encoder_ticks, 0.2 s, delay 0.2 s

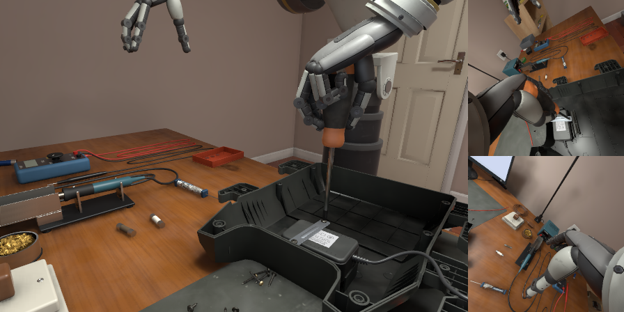R joints 107 34 -107 109 -125 69 -95, 591 -70 279, 0 0 -100, 100 0 0, 81, tips 13 -10 103, 18 89 104, 3 90 105, -11 90 102, -24 88 86. L joints 80 65 -89 101 103 -49 -31, 521 234 187, -12 -2 -99, -51 86 5, 19, tips 12 -23 104, 20 -54 104, 5 -56 103, -9 -36 47, -18 -35 43. Torso joints 264. Camera 836 427 254, -61 -73 -30, -77 63 1
3266,2439,833,3288,627,2836,966,81,13,-10,103,18,89,104,3,90,105,-11,90,102,-24,88,86,2962,2792,1040,3201,3221,1495,1699,19,12,-23,104,20,-54,104,5,-56,103,-9,-36,47,-18,-35,43,264

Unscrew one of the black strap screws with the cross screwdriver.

3271,2435,836,3284,632,2838,962,81,13,-10,103,18,89,104,3,90,105,-11,90,102,-24,88,86,2932,2836,1006,3325,2804,1600,2363,5,15,-44,97,18,-47,103,5,-50,102,-9,-36,46,-18,-35,43,261
